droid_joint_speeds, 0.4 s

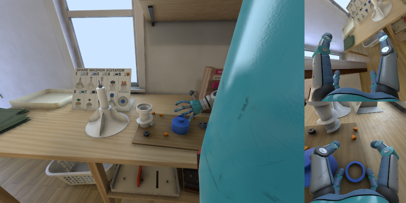R joints -19 22 48 85 -94 71 -125, 273 -594 50, 81 26 -52, -13 -79 -59, 95, tips 0 -54 124, 54 0 124, 0 54 123, -52 0 123. L joints 0 100 22 143 -94 38 -69, 382 255 458, 70 -53 -48, -66 -74 -15, 126, tips 0 73 123, 73 0 123, 0 -73 123, -73 0 123. Torso joints 543. Base. Head -57 26. Camera 126 -76 369, 50 -75 -43, -83 -55 0

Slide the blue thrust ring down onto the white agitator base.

[0.01, 0.00, 0.00, -0.01, 0.01, 0.00, 0.00, 0.34, 0.000, 0.015, 0.000, -0.026, 0.000, 0.000, 0.000, -0.017, 0.000, 0.018, 0.000, 0.000, -0.01, -0.02, 0.01, 0.00, 0.01, 0.01, -0.01, 0.00, 0.000, 0.000, 0.000, 0.000, 0.000, 0.000, 0.000, 0.000, 0.000, 0.000, 0.000, 0.000, 0.000, 0.000, 0.000, 0.000, 0.00, 0.00]
